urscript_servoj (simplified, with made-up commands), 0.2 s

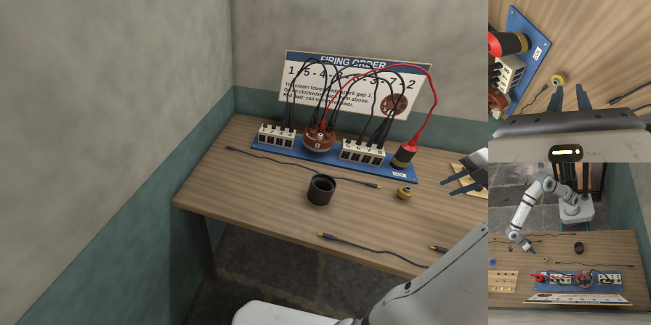R joints 43 29 87 22 67 -1, 528 -336 121, 21 27 -94, -75 -57 -34, 25. Torso joints 362. Base. Camera 5 167 599, 72 15 -68, 21 -98 0
servoj([0.7573, 0.5138, 1.5187, 0.3835, 1.1706, -0.0166])
rq_move(197)
set_torso([0.362])
set_base([0.000, 0.000, 0.0000])

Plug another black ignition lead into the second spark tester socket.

servoj([0.8043, 0.5445, 1.5132, 0.3878, 1.2522, 0.0631])
set_base([0.000, 0.000, -0.0001])
